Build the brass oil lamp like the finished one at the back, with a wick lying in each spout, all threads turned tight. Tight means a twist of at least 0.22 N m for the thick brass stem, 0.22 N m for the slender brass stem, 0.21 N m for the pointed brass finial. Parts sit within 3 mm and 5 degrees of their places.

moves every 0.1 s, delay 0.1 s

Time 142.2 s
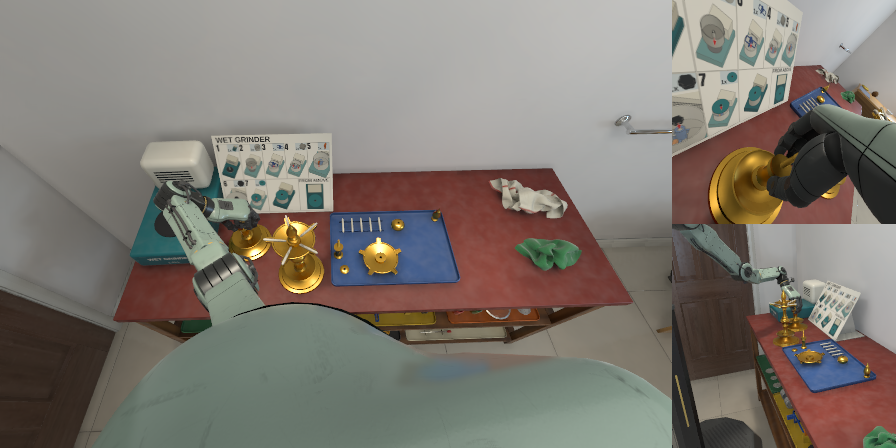C556 R421705384501600500591499542029t521529649i531578650m508576649r486552567e450637300 E477557

R500500501500469501500t499496500i500505500m500505500r500500501
R500500501500465500500t499495500i500508500m500508500r500498505
R500501500500463500500t499496500r500499506
R500501500501464501500t499499500i500504500r500499506
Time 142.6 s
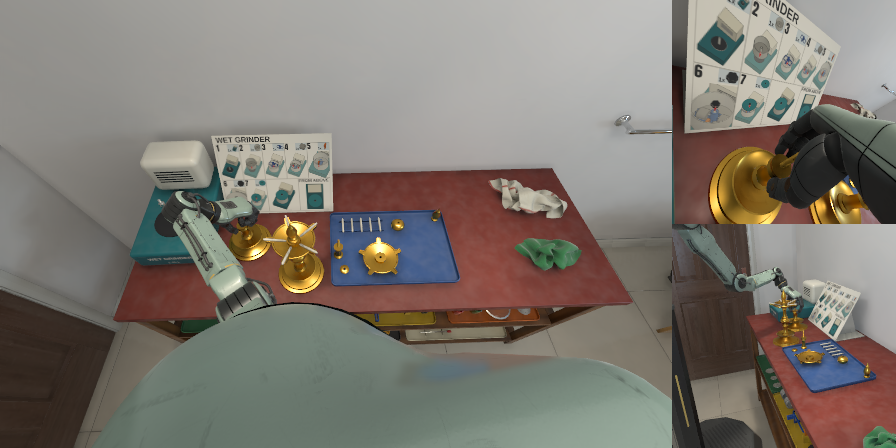C556 R421705384500600499566500575036t520526649i531582650m508581649r486551569e458647291 E477557

R500500500501465501500t499502500r500499506
R499500500500466501500m500501500r500499505
R499500501500467501500r500498505
R499500501500468501500
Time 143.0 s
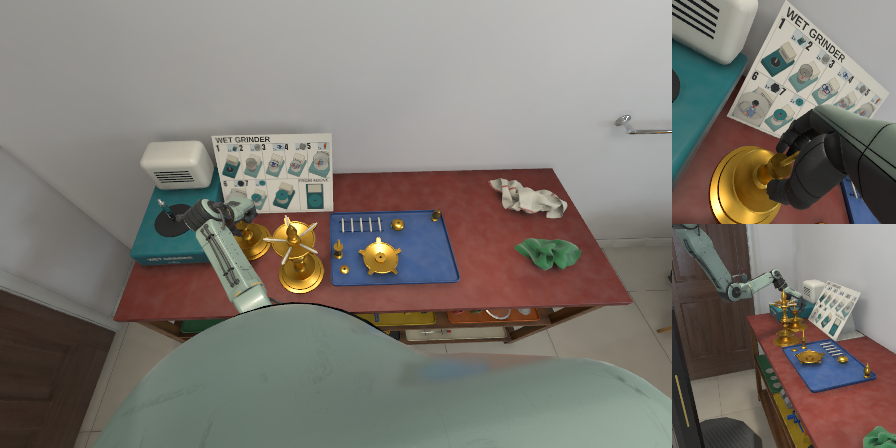C556 R421706384501600500518500598041t519526649i531586650m508585649r486549577e469655283 E477557

R499500500500469501500
R499500500500470501500
R500500500500471501500
R500500501500471501500
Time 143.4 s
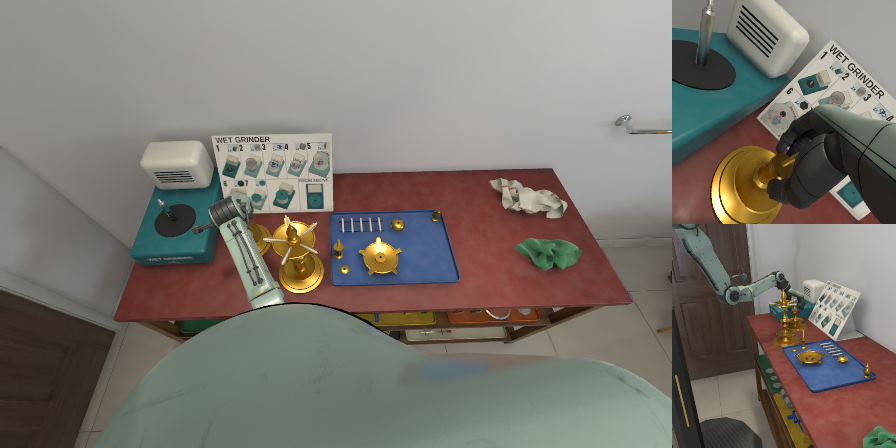C556 R421706384501600500470500595040t519526649i531586650m508586650r486548580e475657282 E477557

R499500501500479501500
hold
hold
hold
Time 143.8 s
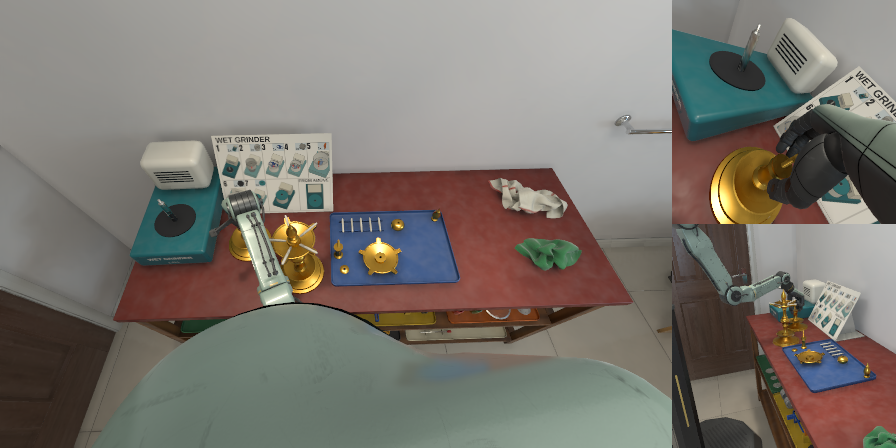C556 R420705384500600500443500582040t519526649i531586650m508586650r486548580e477656284 E477557

hold
Rt500504500i500497500m500496500
Rt500505500i500496500
Rm500496500
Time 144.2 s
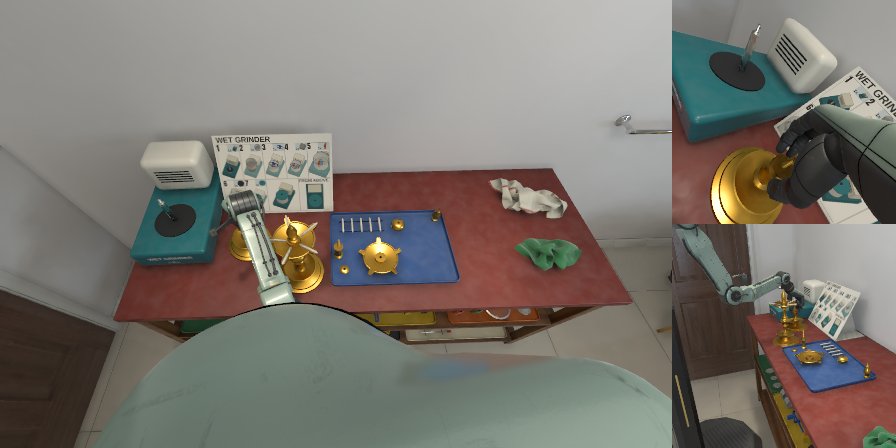C556 R420705384500600500444500583037t519528649i531585650m508584650r486548580e477656284 E477557

Rt500504500i500496500m500496500
Rt500499500i500496500m500496500
Ri500496500m500496500
Ri500496500m500495500
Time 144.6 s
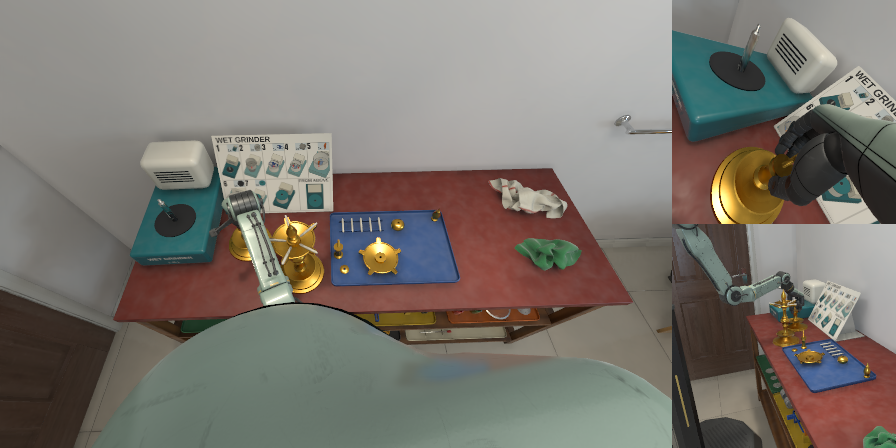C556 R420706384500600500444500583030t519530649i531580650m508580650r486548580e477656284 E477557

Ri500496500m500501500
Ri500496500
Rt500503500i499500500m500499500
Rt501508499i499498499m500495499r500500498
Rt501511498i499496499m500493499r500500496
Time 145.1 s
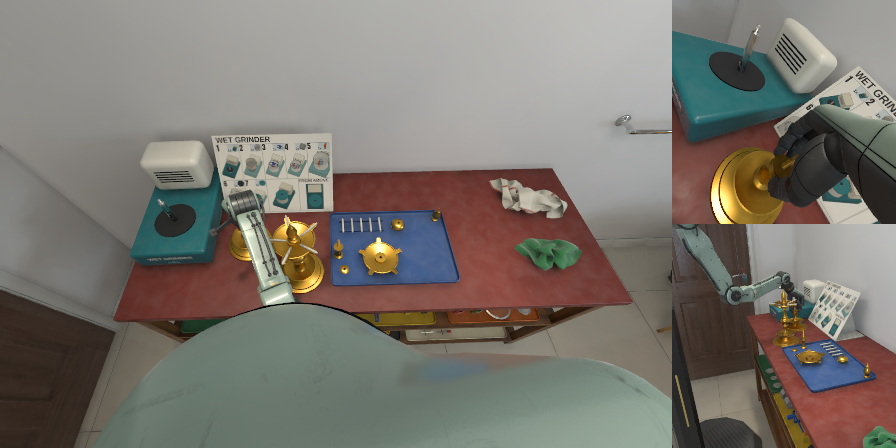C556 R420705384500600500444500583030t519529649i531577650m508579650r486548580e477656284 E477557

R501500500500508500500t501509498m500494498
R501500500500520500500t501509498i499495499r500500496
R501500500500528500500r500500497
R501500500500530500500t501510497i499494498m499494497r500500497
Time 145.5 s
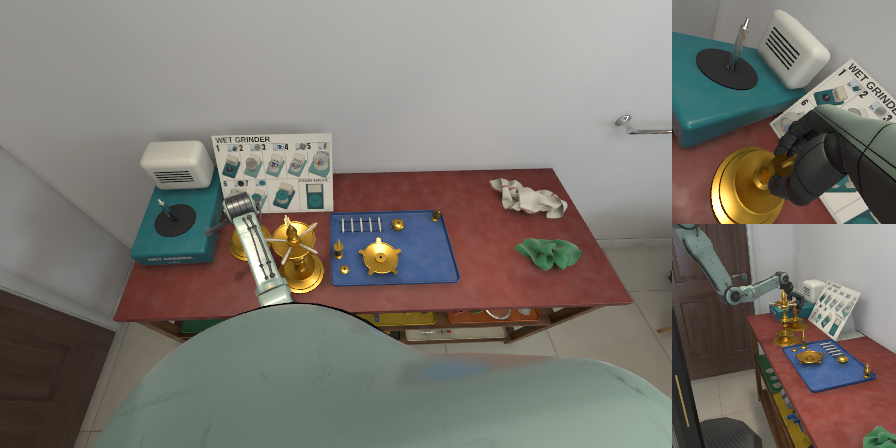C556 R420706384500600500456500590027t520531648i531577650m509577650r486548576e476657283 E477557

R501500500500530500500t501512497m499493497r500501497
R501500500500530500500t500513497i499493498m499492497r500501497
R501499500500531499500m500493498r500501497
R501499499500532499500r500501497
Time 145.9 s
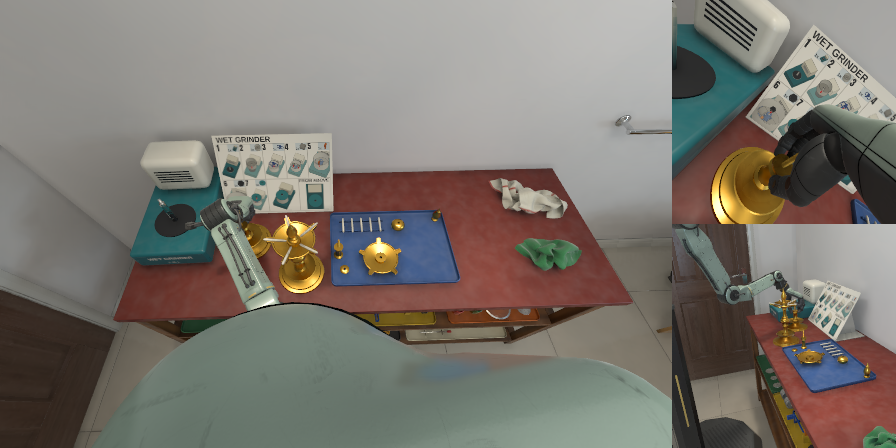C556 R421706384499600500501500600026t520532648i531576650m508576649r486549572e472656282 E477557

R501499500500534500500
R502499500499534500500
R502499499499534500500r500502498
R502499499500535500500
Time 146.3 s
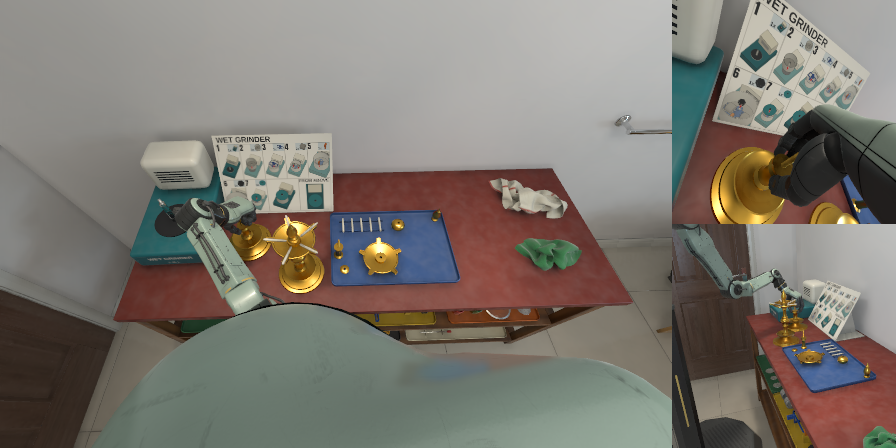C556 R421706384499600500555500583025t520531648i531576650m508576649r486550569e460648289 E477557

R502499499500534499500
R501499499499531499500
R501499499499528500500
R502499499499523501500
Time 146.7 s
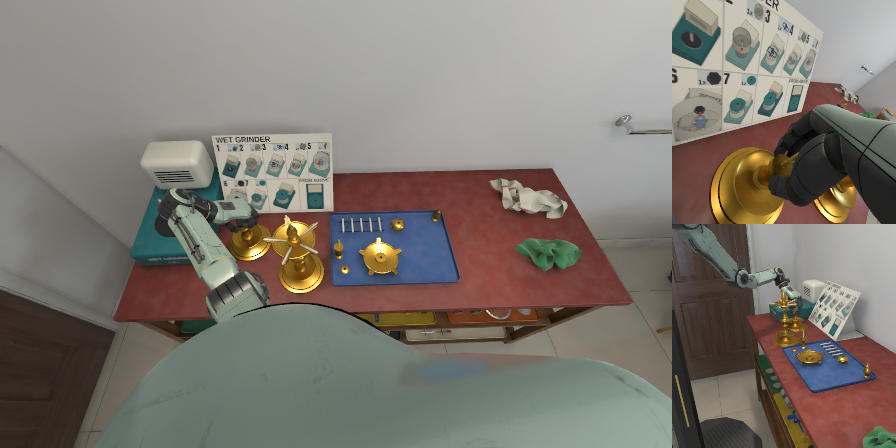C556 R421706384500600501586499551025t519531648i531576650m508575649r486552567e452639298 E477557

R502499499499513500500
hold
hold
Ri499495499m500495498
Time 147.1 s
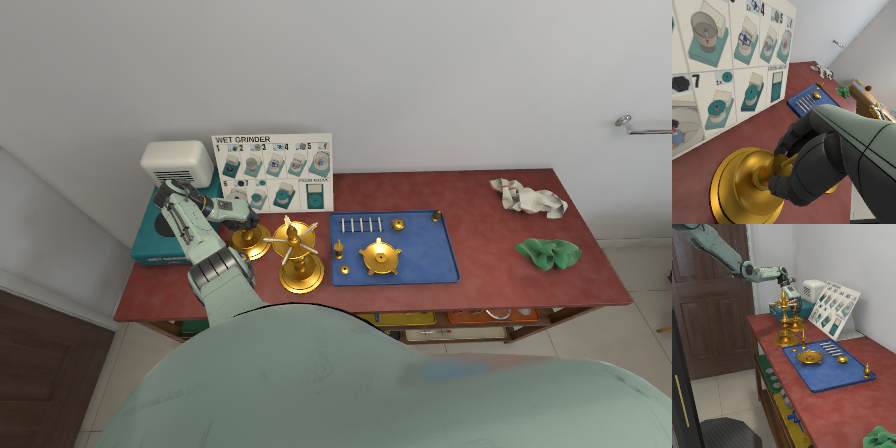C556 R421706384501600501595499531025t519531648i531575650m508575649r486552567e447630304 E477557

R502499499500499501500t500507498i500498499m500498499
R501499499500496501500t500499500i500500499m499500500
R501499500500491501500i500501500m500501500
R501499500500486500500
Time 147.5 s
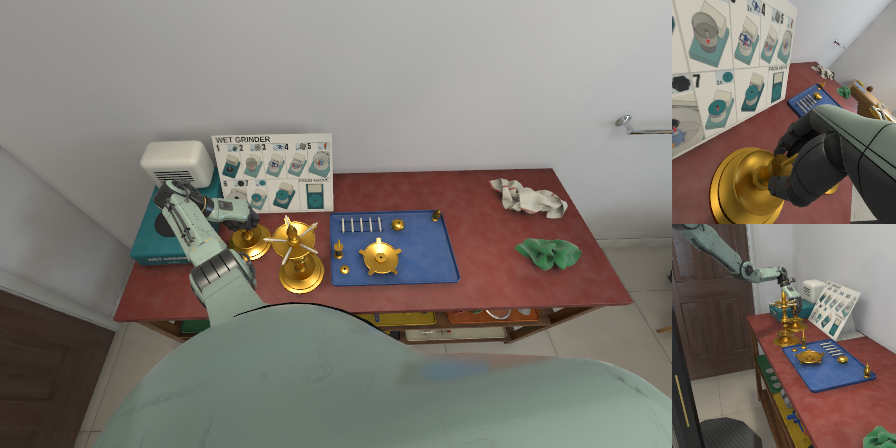C556 R421706384500600501594499533027t520530648i531576649m508575649r486552567e447632303 E477557

R500500500500478500500t499500500i500501500m501502500
R499500500500472501500t499500500i500502500m500502500
R500500500500467501500t499496500i500506500m500506500r500499501
R500500501500464500500t500497500i500507500m500507500r500498506
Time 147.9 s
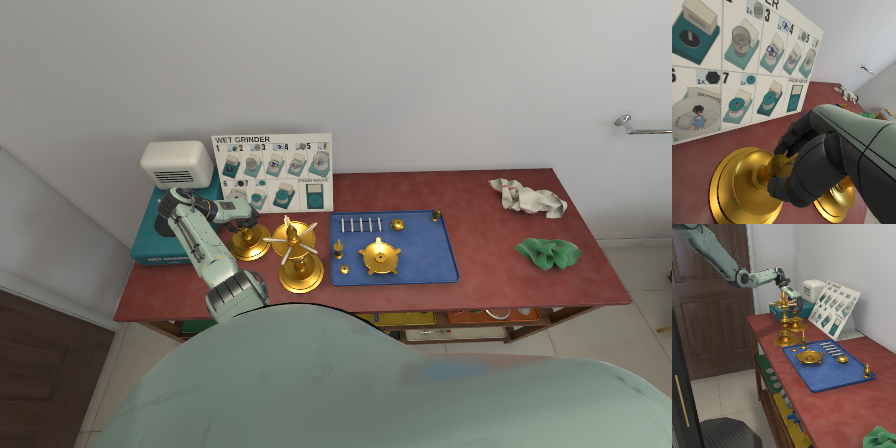C556 R421706384500600500580500560030t519528649i531578650m509577650r486552567e454642295 E477557

R500501500500464500500m500506500r500497508
R499501500500464501500t500501500i500502500r500497508
R499501500500465501500t500502500r500499506
R500500501500467501500r500500505
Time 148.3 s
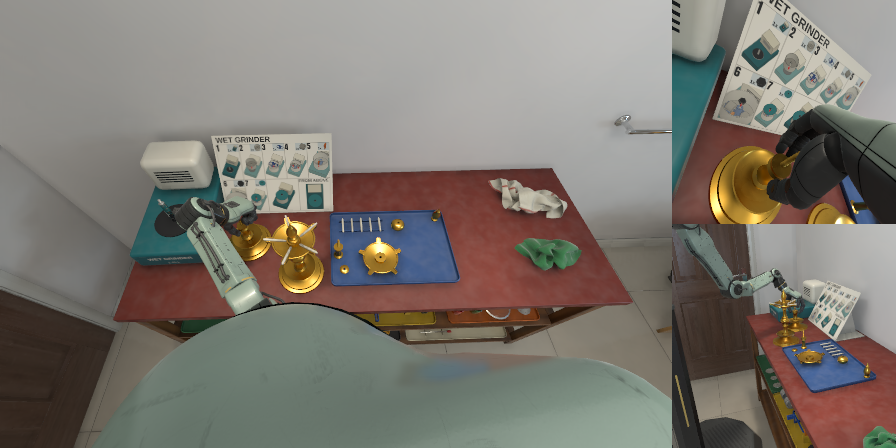C556 R421706384501600499530500596040t519526649i531585650m508584650r486548575e468654284 E477557

R499500500500468501500
R499501500501469501500
R500500500500470501500
R500500500500470501500
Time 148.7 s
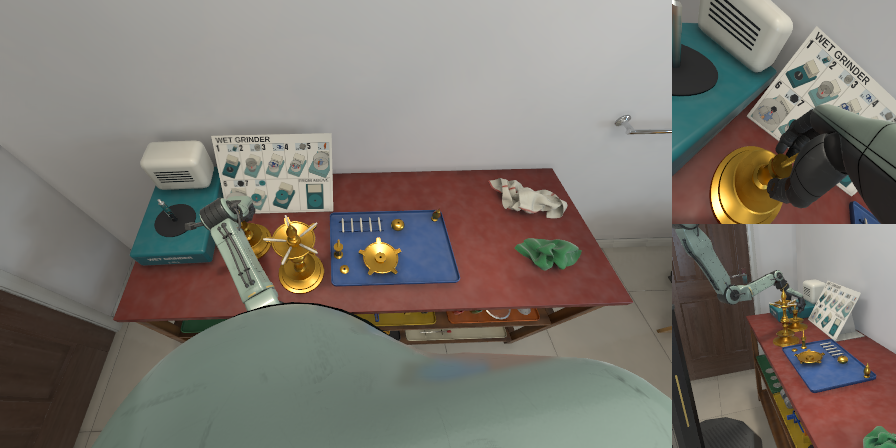C556 R421706384501600500487500599038t519527649i531584650m508584650r486549579e473656281 E477557

R499500501500471501500
R499501500499475501500
R499500501500486501500
R500500501500496501500
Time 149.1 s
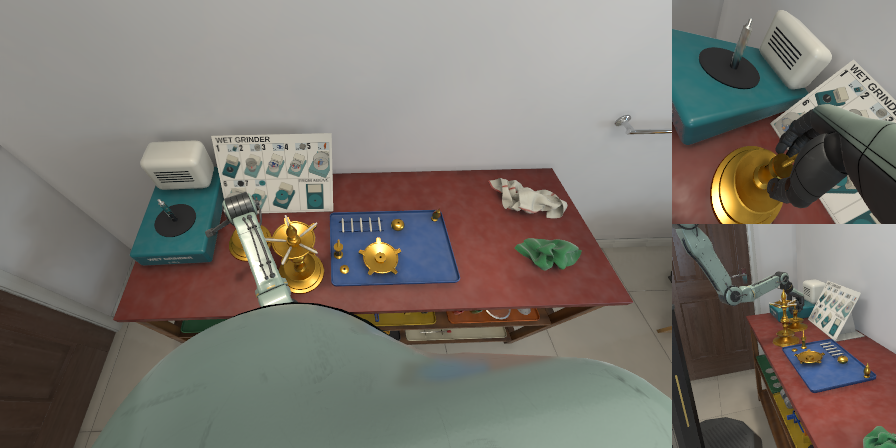C556 R421706384501600500447500585038t519527649i531584650m508584650r486549579e477656284 E477557

R500500499
hold
R500500500t500503500i500498500m500498500
Rt500505500i500496500m500496500
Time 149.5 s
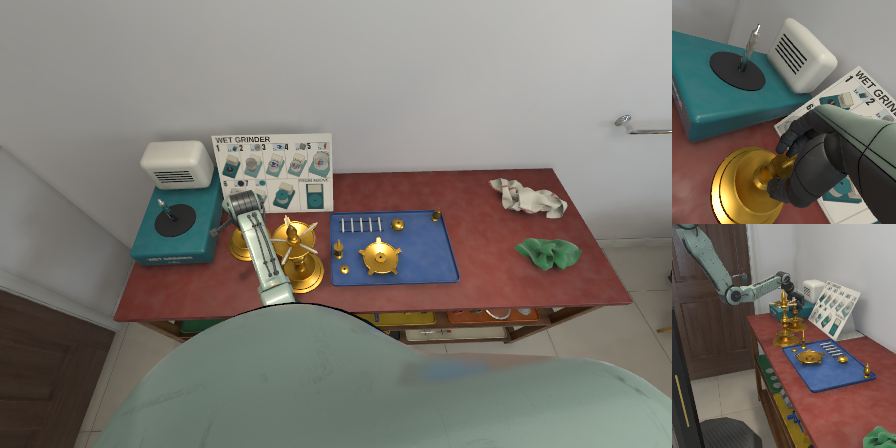C556 R421706384500600500444500583038t519527649i531584650m508584650r486549579e477656284 E477557

Rt500505500i500496500m500496500
Rt500505500i500496500m500496500
Rt500499500i500496500m500496500
Rt500499500i500496500m500496500
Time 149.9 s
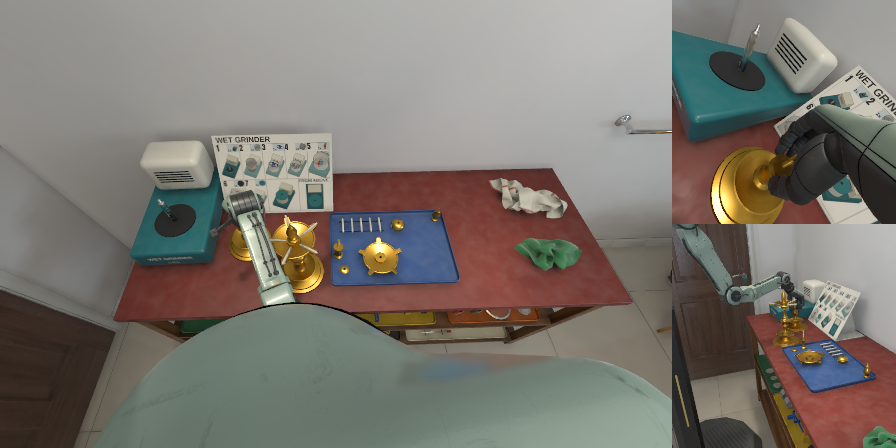C556 R421706384500600500444500583030t519531649i531580650m508580650r486549579e477656284 E477557

Ri500496500m500495500
Rt500503500i499500500m500499500
Rt501509498i499498499m500498499r500500499
Rt501515497i499496499m499496498r500500496
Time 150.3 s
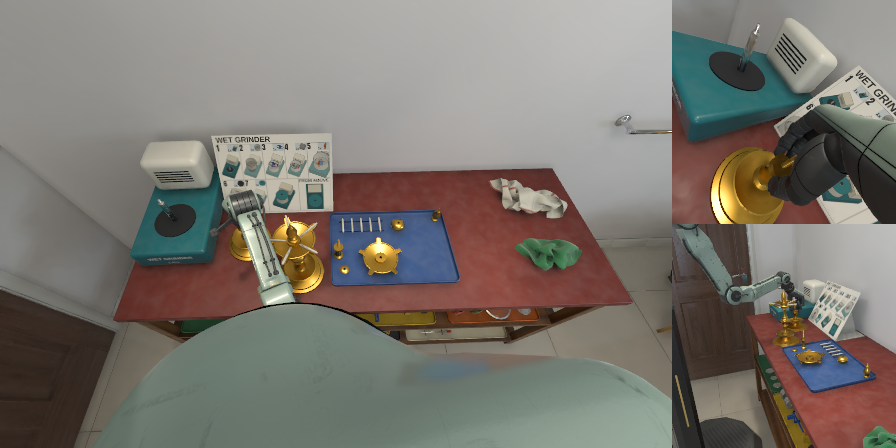C556 R420706384500600500444500583028t519530649i531577650m508577650r486549579e477656284 E477557

R500500500500503500500t501517496i499493498m499494497
R500500500500514500500t501515496m499493497r500500496
R500499500500525500500t501515496i499492498m500492497r500500497
R501499501500529500500r500500497
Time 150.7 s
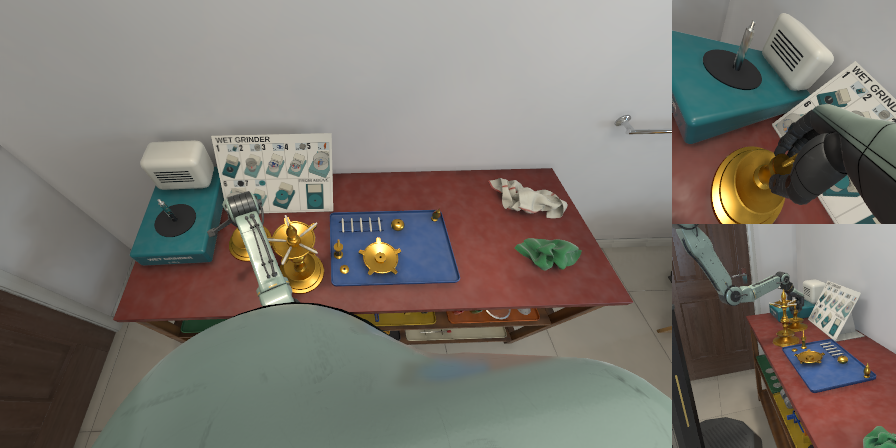C556 R421706384500600500452500588024t519533648i531577650m508577649r486549576e477657283 E477557

R501499501500530500500r500501497
R501499500500530499500m500493498r500501497
R501499500500531499500
R501499500500532500500r500501497
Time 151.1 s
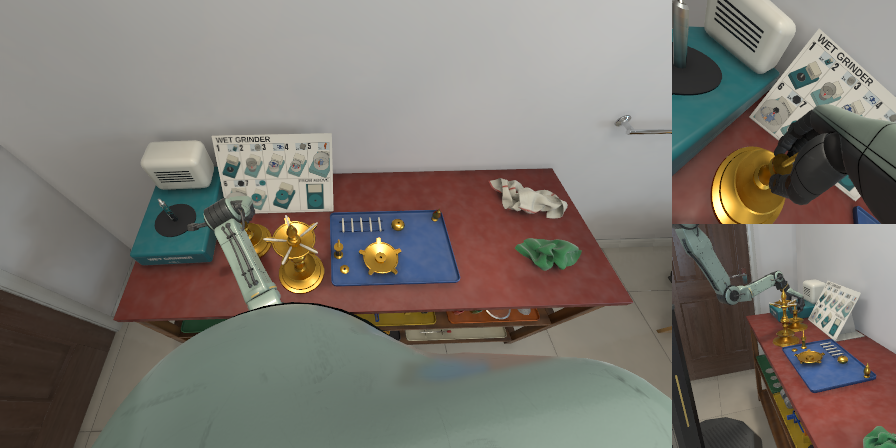C556 R421706384500600500501500600024t519533648i531577650m508577649r486550571e471656282 E477557

R502499500500533500500
R502499500500534499500
R502499500500534499500r500501498
R502499500499534500500
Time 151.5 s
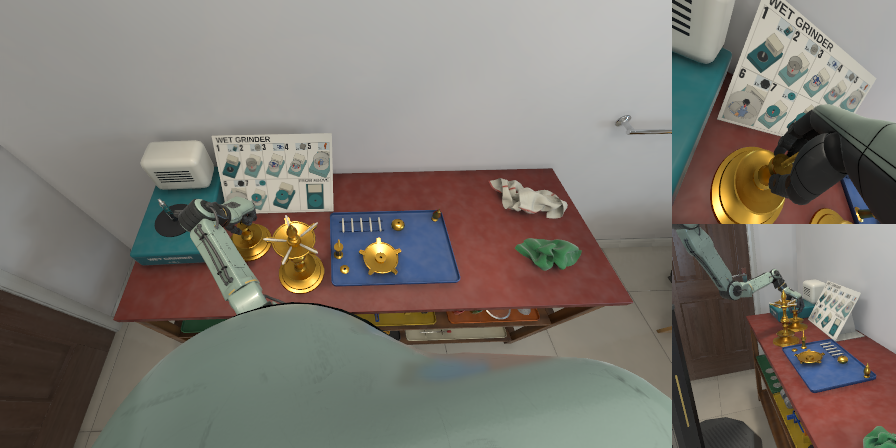C556 R421706384500600501544500590024t520533649i531576650m508576649r486551569e464652286 E477557

R502499499499535500500
R502499499499533500500
R502499499499529500500
R502499499499527500500
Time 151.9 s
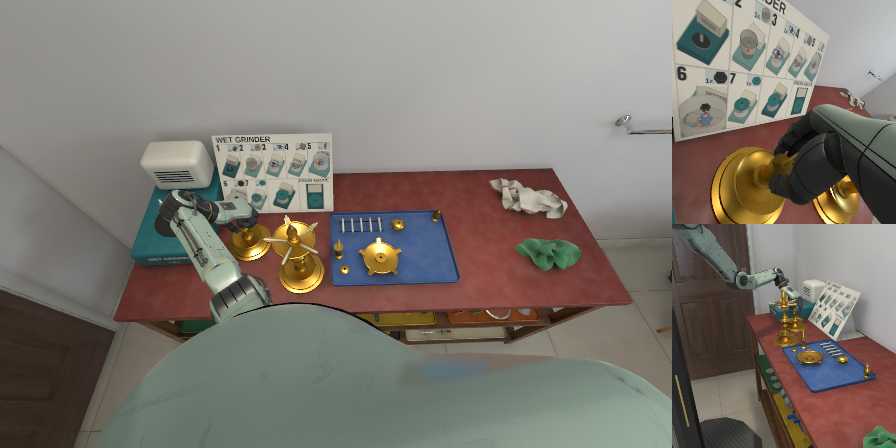C556 R421706384500600501583500556024t520532649i531576650m508576649r486551567e453641296 E477557

R503499499499519500500
R503499499499508500500
hold
hold
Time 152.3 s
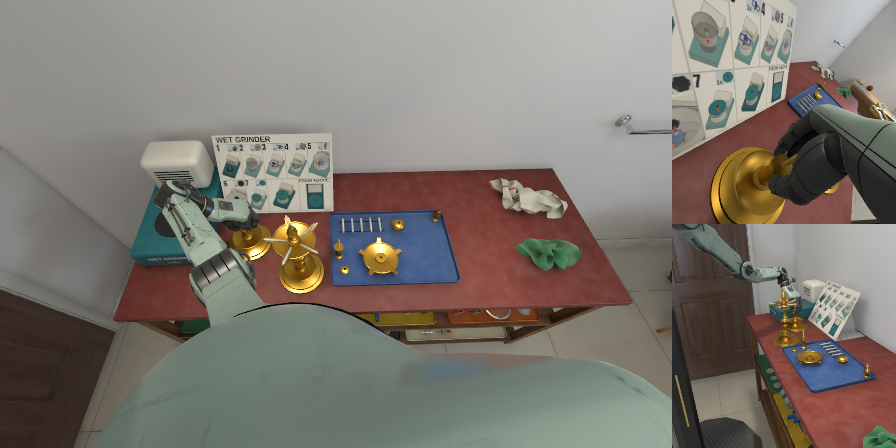C556 R421706384500600501595499531024t520532649i531575650m508575649r486551567e447631304 E477557

R502499499499499500500t500513497i499496499m500496498
R502499499499496500500t500505499i500498499m500498499
R501499499500491501500t500499500i500501500m500501500
R501499499500486501500
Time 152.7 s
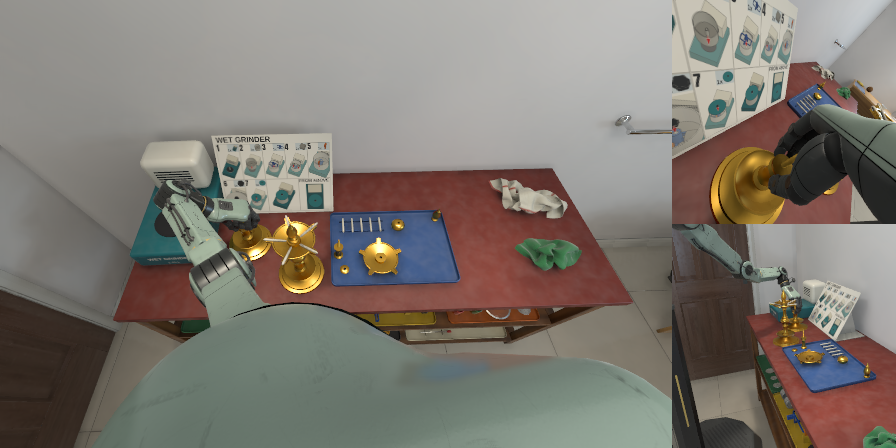C556 R422706384501600500594499533025t520532649i531576650m508575649r486551567e447632304 E477557

R501499500500478500500t499499500i500501500m500501500
R500500500500472500500i500501500m500501500
R500501500500467501500t499499500i500503500m500503500
R500501500499464501500t499497499i500506500m500508500r500499503
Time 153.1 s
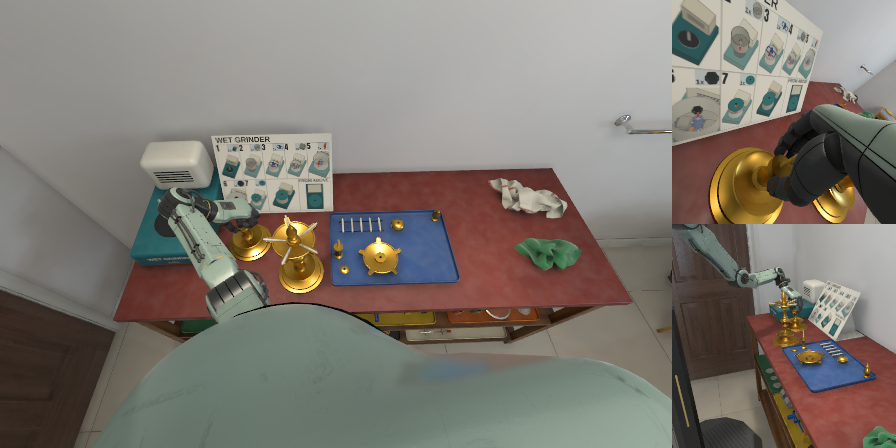C556 R421706384500600500576499565030t520528649i531578650m508577650r486551567e457645293 E477557

R500501500500463500500i500506500r500499506
R500501500500463501500t500499500i500504500m500505500r500499507
R499501500500465501500t500502500m500501500r500499507
R499500500501466501500r500499506
